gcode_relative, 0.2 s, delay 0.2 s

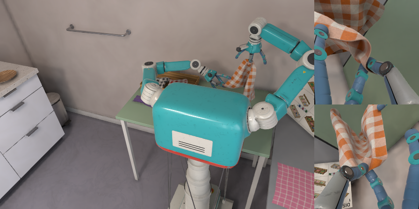R 431 -151 418, 23 4 -97, 97 -6 23, 0, tips 0 -5 124, 75 0 122, 0 6 122, -75 0 122. L 438 -15 220, -4 -86 -50, -98 13 -14, 0, tips 0 7 125, 75 0 122, 0 -4 127, -76 0 122. Base. Camera -833 -241 1095, 68 38 -62, 42 -90 -9

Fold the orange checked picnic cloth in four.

T1 G91 G1 X0.6 Y-4.5 Z-3.2
T2 G91 G1 X-1.5 Y5.7 Z7.5 A3.8 B0.5 C1.4 S0.0
